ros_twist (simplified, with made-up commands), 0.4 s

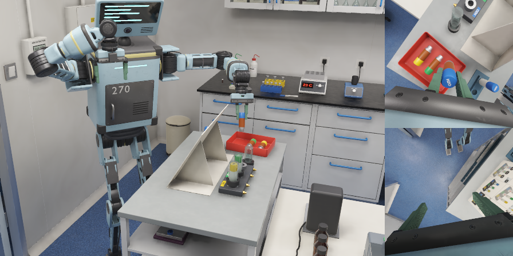R 389 -187 431, 0 0 -100, 0 100 0, 110. L 430 470 167, 31 -16 -94, -44 -90 0, 30. Base. Camera 1983 -672 840, -82 45 -36, 48 88 1

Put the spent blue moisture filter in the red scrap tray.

right_twist: {linear: {x: 0.000, y: 0.000, z: 0.000}, angular: {x: 0.00, y: 0.00, z: 0.00}}
right_gripper: {position: 0.110}
left_twist: {linear: {x: 0.000, y: -0.025, z: -0.062}, angular: {x: -0.11, y: -0.11, z: -1.06}}
left_gripper: {position: 0.021}
cmd_vel: {linear: {x: 0.000, y: 0.000}, angular: {z: 0.000}}
